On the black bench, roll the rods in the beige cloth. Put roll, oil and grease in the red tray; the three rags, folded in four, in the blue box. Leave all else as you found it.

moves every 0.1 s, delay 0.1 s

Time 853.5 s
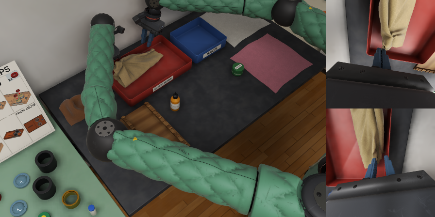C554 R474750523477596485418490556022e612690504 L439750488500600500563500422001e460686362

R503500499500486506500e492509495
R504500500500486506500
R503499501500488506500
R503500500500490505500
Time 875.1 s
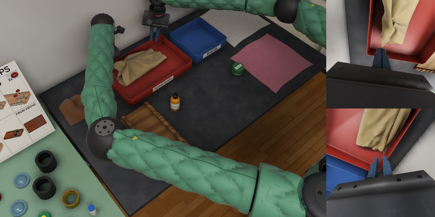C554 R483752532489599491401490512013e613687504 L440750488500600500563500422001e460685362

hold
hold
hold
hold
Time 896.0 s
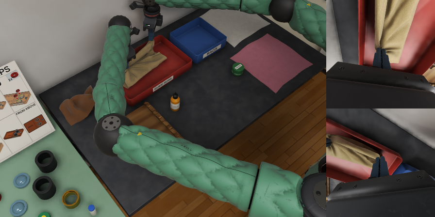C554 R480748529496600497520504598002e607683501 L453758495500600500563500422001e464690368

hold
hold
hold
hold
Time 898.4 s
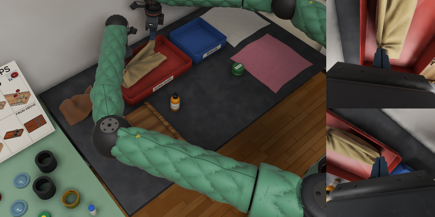C554 R482746529496600496510504599002e609680502 L451754493500600500563500422001e463689366

R507497496501494500500 L497492493
R506493497500494501500 L496490494
R507495496500495500500 L497491493
R507496496500495500500 L497491493
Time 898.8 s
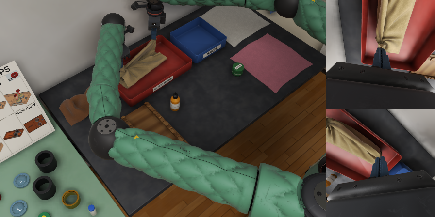C554 R484744527495600497501503600002e612680504 L448751491500600500563500422001e461687364

R507495495500494500500 L497491492
R507496494500494500500 L498492492
R508498493499495500500 L499494492
R510500492498495499500 L501497492
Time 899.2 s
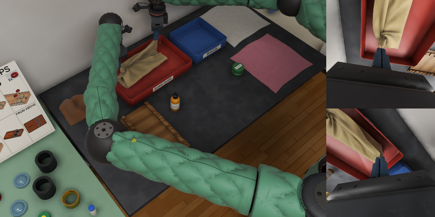C554 R486744525496600496492503600002e614679505 L447748487500600500563500422001e460685361

R510501492498496498500 L503499493
R509502491498496498500 L505500493
R509502491498496498500 L505500493
R509503492497496498500 L504500494
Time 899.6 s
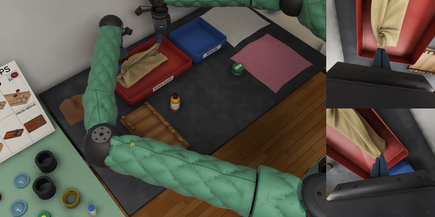C554 R489745522498600493486506599002e617681507 L448749484500600500563500422001e459686357

R509503491497496498500 L505501494
R509505492497497498500 L505502494
R508505493497497498500e491509494 L505502495
R507506493497497498500e489507494 L505503496
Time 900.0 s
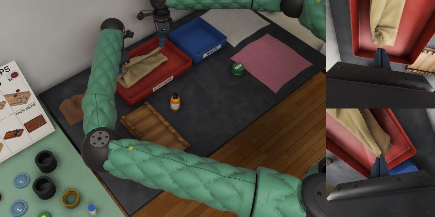C554 R492747518502599489481511598002e618683508 L449750482500600500563500422001e458686355

R507506493496497498500 L505504495e502505505
R507507494496498497500 L505505495e502505505
R506505494496498497500 L504501496e503506508
R506507493497497498500 L505504496e503508506
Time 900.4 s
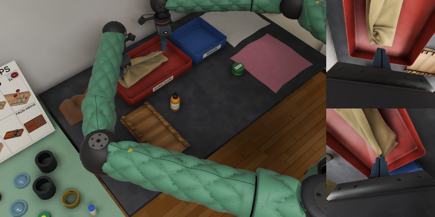C554 R495751515506598484478517596002e618684508 L450752480500600500563500422001e457686353

R506507494497497498500 L505505496
R507510494496498498500 L505506496
R505507495496498498500 L504504497
R505509496497498498500 L504505497
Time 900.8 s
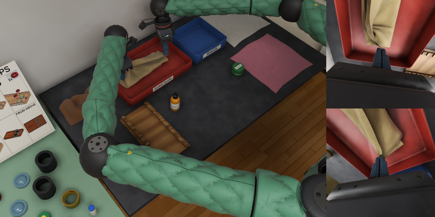C554 R497755513509597479475523594002e618687507 L452755479500600500563500422001e457688351

R505508496498498498500 L504505498
R504505496498499498500 L503504498
R503503497
R503501498499499500500 L502500499
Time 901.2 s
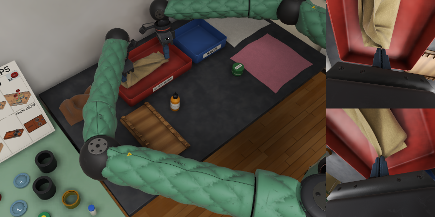C554 R498759511513596476474527593002e617690506 L453758478500600500563500422001e457689351

hold
R502499500
hold
hold
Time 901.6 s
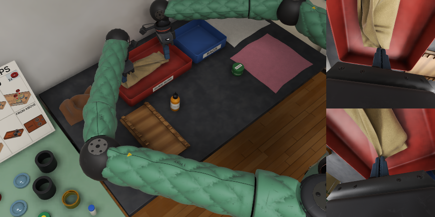C554 R498759511513596475473527592002e617691506 L453758478500600500563500422001e457690351

hold
hold
hold
hold
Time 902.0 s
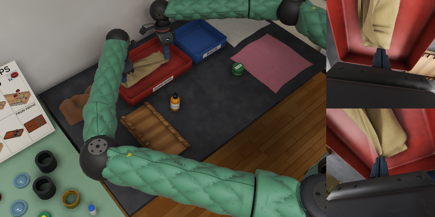C554 R498759511513596475473527592002e617691506 L453758478500600500563500422001e457690351

hold
hold
hold
hold
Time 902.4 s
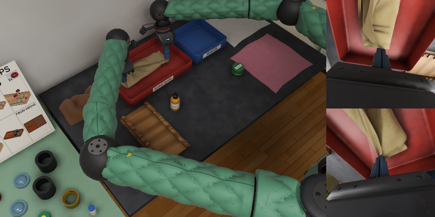C554 R498759511513596475473527592002e617691506 L453758478500600500563500422001e457690351

hold
hold
hold
hold
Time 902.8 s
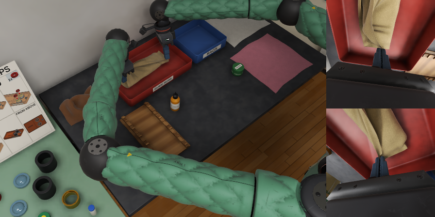C554 R498759511513596475473527592002e617691506 L453758478500600500563500422001e457690351

hold
hold
hold
hold
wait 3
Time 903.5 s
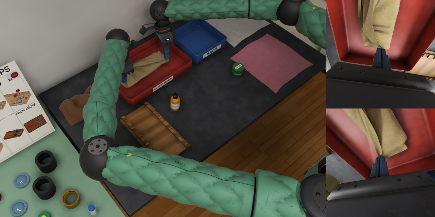C554 R498759511513596475473527592002e617691506 L453758478500600500563500422001e457690351

hold
hold
hold
hold
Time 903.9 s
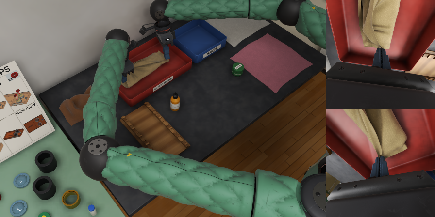C554 R498759511513596475473527592002e617691506 L453758478500600500563500422001e457690351

hold
hold
hold
hold
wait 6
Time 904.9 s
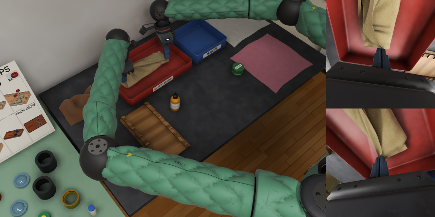C554 R498759511513596475473527592002e617691506 L453758478500600500563500422001e457690351

hold
hold
hold
hold
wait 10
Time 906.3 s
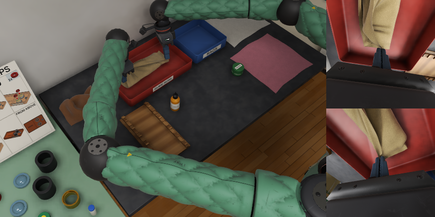C554 R498759511513596475473527592002e617691506 L453758478500600500563500422001e457690351

hold
hold
hold
hold
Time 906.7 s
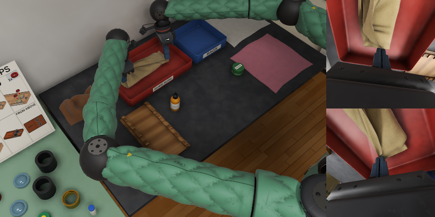C554 R498759511513596475473527592002e617691506 L453758478500600500563500422001e457690351

hold
hold
hold
hold
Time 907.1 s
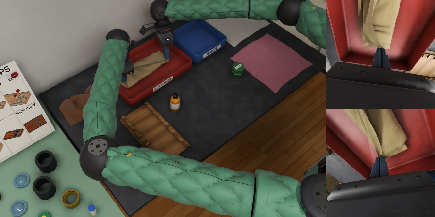C554 R498759511513596475473527592002e617691506 L453758478500600500563500422001e457690351

hold
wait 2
L501498500
R502497500 L500497500
R502496501500499502500 L500496500
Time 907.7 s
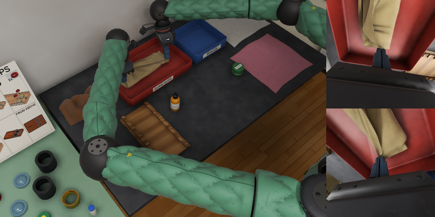C554 R498759511513596475473527592002e617691506 L453758478500600500563500422001e457689351

R501495502500498503500 L499495500
R501494502500498504500 L499495500
R502493502501497504500 L498495501
R502493503501497504500 L498495501
